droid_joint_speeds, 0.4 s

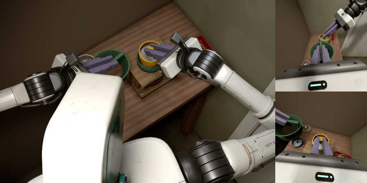R joints -1 62 10 136 -119 68 17, 470 -280 1003, 70 30 -65, 39 -92 0, 14. L joints 94 26 -91 114 -114 38 34, 444 -141 1058, 30 -77 -56, -93 -37 0, 11. Torso joints 366. Base. Camera -73 -21 2045, 37 -15 -92, -36 -93 0

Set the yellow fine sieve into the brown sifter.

[-0.01, -0.02, -0.03, -0.01, -0.04, -0.02, -0.01, 1.00, 0.00, 0.00, 0.00, 0.00, 0.00, 0.00, 0.00, 1.00, 0.000, 0.000, 0.000, 0.000]
